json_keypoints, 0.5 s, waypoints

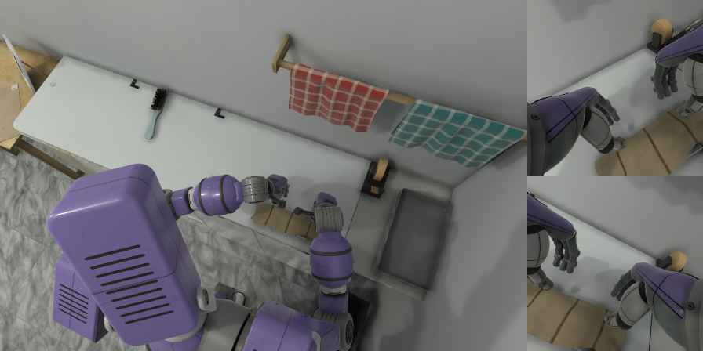R 439 -150 867, -22 18 -96, 97 -1 -22, 32, tips 15 23 124, 21 70 125, 4 70 125, -13 71 121. L 441 -30 869, -23 -17 -96, -97 1 23, 31, tips 15 -23 125, 21 -70 126, 4 -70 125, -13 -70 122. Base. Camera 144 -190 1965, 30 21 -93, 39 -92 -8
{"right": {"points": [465.0, -170.7, 982.6, 413.2, -149.3, 873.3, 464.0, -149.7, 861.6], "thumb": [15.1, 23.2, 124.2], "index": [20.7, 70.5, 125.2], "middle": [4.3, 70.2, 125.2], "ring": [-12.8, 71.1, 121.2]}, "left": {"points": [468.5, -9.4, 984.0, 416.2, -29.7, 874.9, 466.1, -30.1, 863.1], "thumb": [15.0, -23.4, 124.5], "index": [20.9, -69.8, 125.5], "middle": [4.2, -69.6, 125.2], "ring": [-12.5, -70.2, 121.6]}, "base": [0.0, 0.0, 0.000]}

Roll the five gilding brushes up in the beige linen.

{"right": {"points": [458.9, -170.8, 987.8, 413.0, -149.4, 876.0, 464.4, -149.8, 867.0], "thumb": [15.2, 22.6, 124.1], "index": [20.5, 70.8, 125.4], "ring": [-12.8, 70.9, 121.2]}, "left": {"points": [462.0, -9.2, 989.1, 415.7, -30.0, 877.4, 466.4, -30.5, 868.3], "thumb": [15.1, -23.5, 124.5], "index": [20.8, -70.0, 125.8], "middle": [4.2, -69.5, 125.2], "ring": [-12.5, -69.8, 122.0]}}
